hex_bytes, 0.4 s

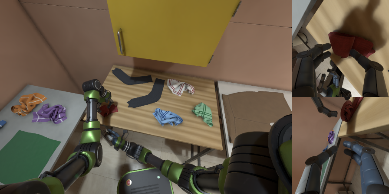R -250 790 283, -79 14 59, 38 87 30, 14, tips 0 -16 146, 12 15 147, -12 16 146. L -291 759 444, -24 96 -17, 78 29 55, 47, tips 0 33 145, 12 -31 146, -12 -31 146. Base. Head -9 54. Camera 1595, 0 82 58, 100 0 0

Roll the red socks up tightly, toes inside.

800800800800800800E2A8008008008008008008008008008027B782F6C48087FF87E8008428008007C68008007C7800800800800800800
